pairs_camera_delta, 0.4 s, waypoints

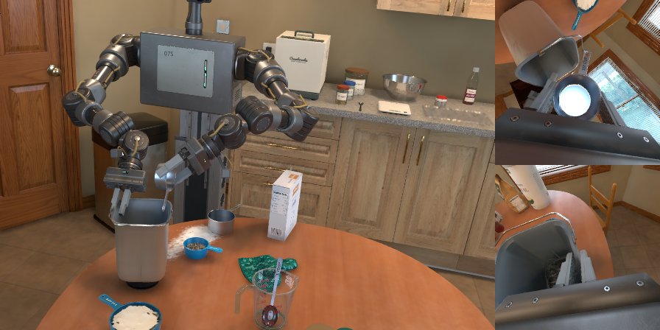R -353 124 1383, -13 86 -49, -99 -11 7, 12. L -211 34 1318, -80 59 -13, -14 -38 -92, 73. Camera 868, 8 -92 -38

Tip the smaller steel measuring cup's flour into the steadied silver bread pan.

R: position x=+0 y=+0 z=+0 rotation rx=+0.1 ry=-0.4 rz=+0.3 grip=-12 | L: position x=+93 y=+29 z=+25 rotation rx=+1.2 ry=+2.9 rz=-18.7 grip=-10
